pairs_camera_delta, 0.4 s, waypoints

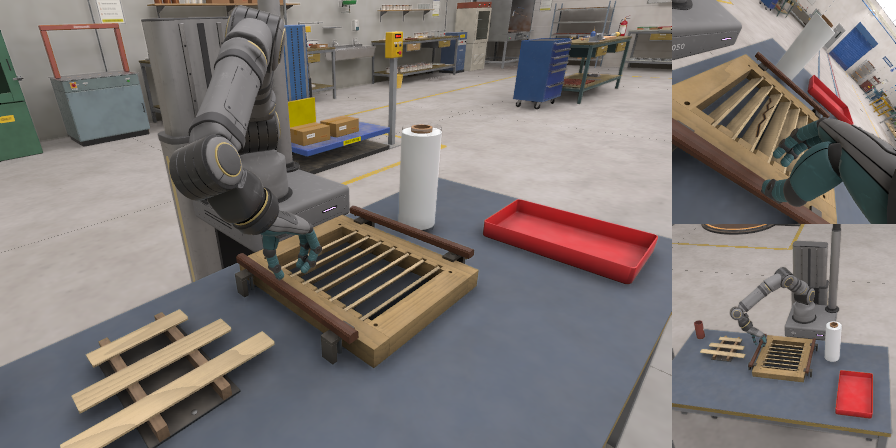R -68 67 628, 0 87 49, 83 -27 49, 26, tips 12 20 104, 20 58 105, 6 58 105. Base. Camera 420, -3 -90 -44

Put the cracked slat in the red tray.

position x=+15 y=-3 z=+16 rotation rx=+5.6 ry=+25.3 rz=+14.4 grip=+1 thumb thumb_x=+0 thumb_y=+0 thumb_z=+0 index index_x=+0 index_y=+0 index_z=+0 middle middle_x=+0 middle_y=+0 middle_z=+0 | base forward=+0 left=+0 turn_left=+0.0
